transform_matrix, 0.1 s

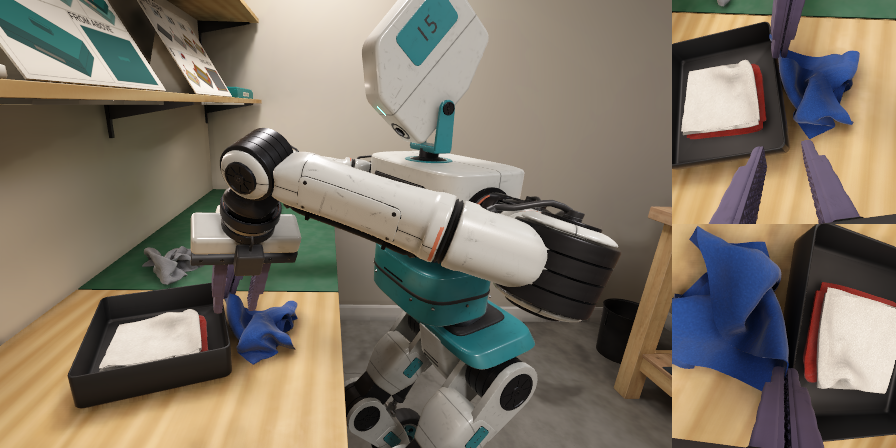R 503 -40 76, 33 4 -94, 94 -2 33, 2. L 513 153 157, 7 -48 -87, -99 3 -10, 38. Base. Camera 570 669 443, -37 -88 -31, -92 39 2
right matrix: 0.009 0.943 0.332 0.503 0.999 -0.025 0.043 -0.040 0.048 0.331 -0.942 0.076; gripper: 0.002
left matrix: -0.077 -0.994 0.073 0.513 -0.875 0.033 -0.483 0.153 0.478 -0.101 -0.872 0.157; gripper: 0.038
base: 0.000 0.000 0.000

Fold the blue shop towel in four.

right matrix: 0.020 0.954 0.299 0.504 0.999 -0.032 0.036 -0.040 0.044 0.298 -0.954 0.092; gripper: 0.001
left matrix: -0.077 -0.994 0.072 0.513 -0.875 0.033 -0.484 0.153 0.478 -0.101 -0.872 0.157
